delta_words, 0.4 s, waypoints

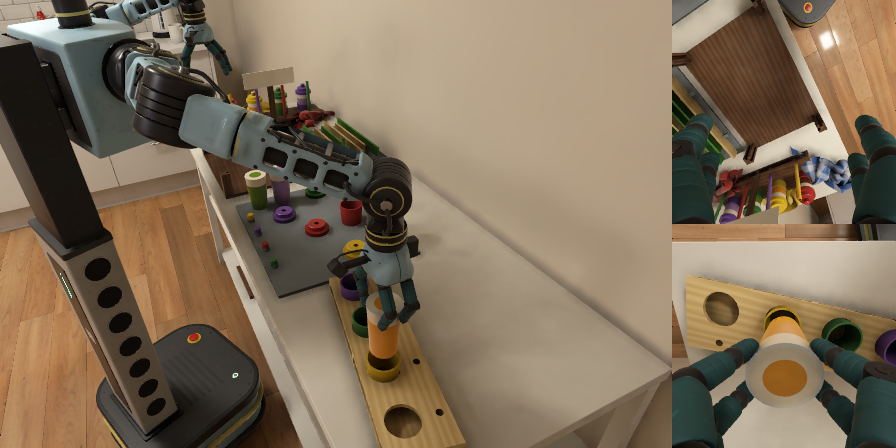R 54 524 541, 0 100 1, -42 -1 91, 40, tips 19 -27 130, 19 29 131, -19 29 131, -19 -28 131. L -409 360 1414, 0 100 5, -100 0 8, 112, tips 19 66 131, 19 -66 131, -19 -66 131, -19 66 131. Base. Camera 707, -3 55 83, 100 5 0

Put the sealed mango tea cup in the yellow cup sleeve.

R left 1 down 26 near 1 tipaway 0 close 15t499515496i500476492m500475492r500525491 L right 0 B500500500
